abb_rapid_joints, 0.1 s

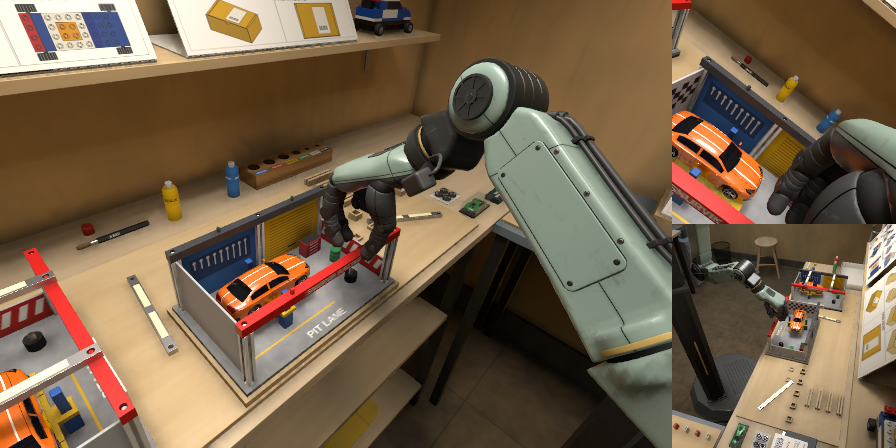R joints 69 -20 135 16 -81 -23, 264 -278 964, 1 0 -100, 72 -69 1, 27, tips 19 33 149, 30 79 150, 8 80 150, -14 48 79. Torso joints 763. Base. Camera 326 148 1292, -6 -82 -57, -100 2 8
MoveAbsJ [69.3,-20.0,135.2,15.8,-80.8,-22.9], vmax, fine, tool0;
g_MoveTo 27.2;
Set_thumb [19.5,33.2,148.7];
Set_index [30.4,79.3,149.7];
Set_middle [8.1,79.7,150.0];
Set_ring [-13.7,48.3,79.3];
Set_torso [762.6];
Set_base [0.0,0.0,0.0];

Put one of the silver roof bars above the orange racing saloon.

MoveAbsJ [69.3,-19.6,136.2,15.7,-82.2,-22.5], vmax, fine, tool0;
g_MoveTo 27.1;
Set_thumb [19.4,32.9,148.7];
Set_index [30.9,79.6,149.6];
Set_middle [8.1,79.6,150.0];
Set_ring [-13.8,48.3,79.5];
Set_base [0.0,0.1,0.0];
